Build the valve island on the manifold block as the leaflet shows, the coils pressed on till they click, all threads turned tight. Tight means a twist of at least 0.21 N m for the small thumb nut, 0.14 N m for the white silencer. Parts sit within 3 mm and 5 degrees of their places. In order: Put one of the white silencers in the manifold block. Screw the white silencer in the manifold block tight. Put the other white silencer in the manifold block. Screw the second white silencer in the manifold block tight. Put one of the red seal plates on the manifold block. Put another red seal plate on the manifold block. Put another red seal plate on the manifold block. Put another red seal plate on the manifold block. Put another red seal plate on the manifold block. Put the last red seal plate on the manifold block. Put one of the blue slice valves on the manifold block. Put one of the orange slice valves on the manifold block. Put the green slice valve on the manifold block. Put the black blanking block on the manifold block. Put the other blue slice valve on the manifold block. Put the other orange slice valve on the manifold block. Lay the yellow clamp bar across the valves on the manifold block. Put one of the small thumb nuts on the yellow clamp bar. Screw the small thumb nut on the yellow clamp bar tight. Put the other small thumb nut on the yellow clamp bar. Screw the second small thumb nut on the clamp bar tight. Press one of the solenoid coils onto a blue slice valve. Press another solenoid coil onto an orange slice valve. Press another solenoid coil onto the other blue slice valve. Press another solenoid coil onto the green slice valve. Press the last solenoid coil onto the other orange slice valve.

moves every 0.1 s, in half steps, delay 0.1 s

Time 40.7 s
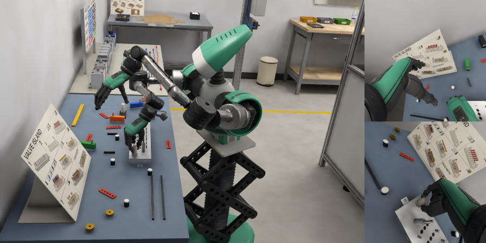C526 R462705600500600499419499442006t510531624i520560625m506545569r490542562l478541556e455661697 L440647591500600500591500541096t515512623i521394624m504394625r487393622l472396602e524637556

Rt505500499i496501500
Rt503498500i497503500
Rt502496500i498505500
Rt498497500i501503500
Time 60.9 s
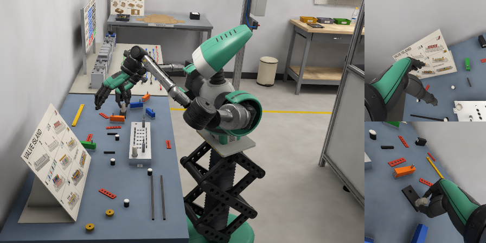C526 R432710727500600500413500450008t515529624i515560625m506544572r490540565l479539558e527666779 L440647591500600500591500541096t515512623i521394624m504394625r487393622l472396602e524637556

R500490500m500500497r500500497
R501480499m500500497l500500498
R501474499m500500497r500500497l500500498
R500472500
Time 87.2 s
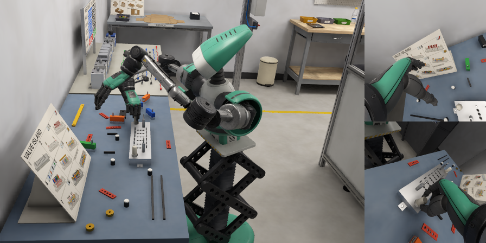C526 R454704679500600499543499410007t513532624i518561626m506545570r490542562l479540556e488658768 L440647591500600500591500541096t515512623i521394624m504394625r487393622l472396602e525637556

Rt503494500i499504500
Rt501495500
R501500501t495497500i504502500
Rt489501500i510498500
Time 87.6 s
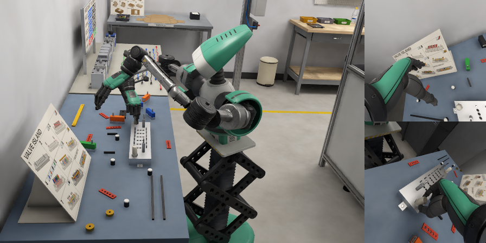C526 R454704679500600499543499410013t517527624i516565626m506545570r490542562l479540556e488658768 L440647591500600500591500541096t515512623i521394624m504394625r487393622l472396602e524637556

Rt486505500i513495500
Rt489508499i510493499
Rt497510499i502491498
Rt507514498i495487496
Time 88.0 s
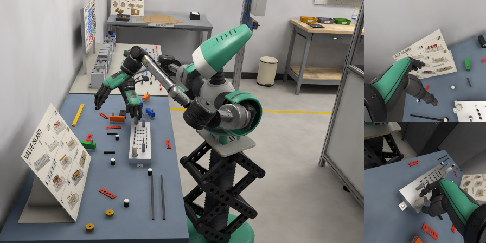C526 R454704679500600499543499410008t502530624i529561626m506545570r490542562l479540556e489658768 L440647591500600500591500541096t515512623i521394624m504394625r487393622l472396602e525637556

Rt513516497i492483494
Rt514509499i493486495
Ri493486495
Rt513508498i493486494
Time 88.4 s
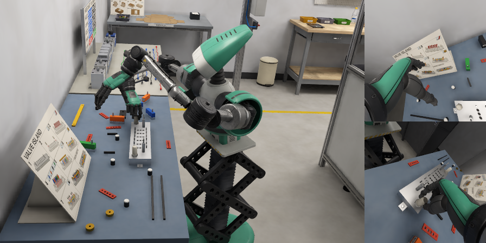C526 R454704679500600499543499410000t505538624i528557626m506545570r490542562l479540556e488658768 L440647591500600500591500541096t515512623i521394624m504394625r487393622l472396602e525637556

Rt513510496i493485493
Rt513512495
Rt513514495i495483493
Rt512516494
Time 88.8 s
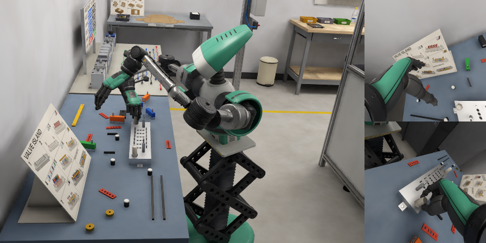C526 R454704679500600499544499410004t509534624i522560626m506545570r490542562l479540556e488658768 L440647591500600500591500541096t515512623i521394624m504394625r487393622l472396602e525637556

Ri498481493
Rt509518493
Rt503498500i497500500
Rt502495500i498503500
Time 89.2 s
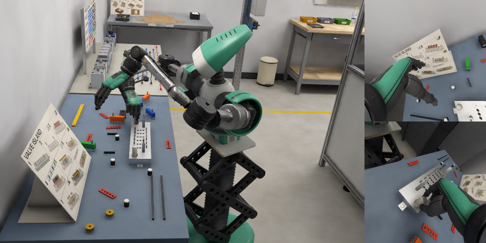C526 R454704679500600499543499410007t514532624i517562626m506545570r490542562l479540556e488658768 L440647591500600500591500541096t515512623i521394624m504394625r487393622l472396602e525637556

Rt502495500i499504499
Rt498496500i502502499
Rt492500500i508500500
Rt486504500i512496500
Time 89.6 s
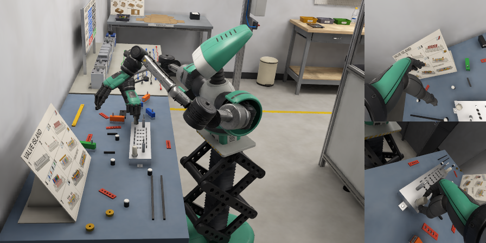C526 R454704679500600499543499410014t516526624i516565626m506545570r490542562l479540556e489658768 L440647591500600500591500541096t515512623i521394624m504394625r487393622l472396602e524637556

Rt487507500i512494500
Rt494508499i506492499
Rt504512499i498488498
Rt512516498i493484495
